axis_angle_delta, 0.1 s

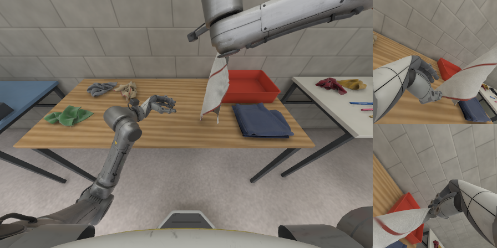R 668 -141 477, 40 -48 -78, 91 11 40, 0, tips 18 46 135, 26 55 136, 9 53 136, -11 51 132. L 574 65 241, 15 -92 -37, -99 -16 0, 33, tips 15 -26 134, 25 -75 135, 7 -75 135, -12 -76 132. Base. Head 0 49. Camera 133 0 622, 66 0 -75, 0 -100 0

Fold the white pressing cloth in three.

right position: -0.1 0.0 -0.1; rotation: 0.21 -0.06 0.98 7.3; thumb: 0.5 3.5 -1.8; index: -0.6 -2.2 -1.1; middle: -0.3 -1.2 -0.7
left position: 0.1 0.2 0.0; rotation: -0.01 0.07 -1.00 0.9; gripper: 3.3; thumb: 0.0 0.0 0.0
base: 0.0 0.0 0.0
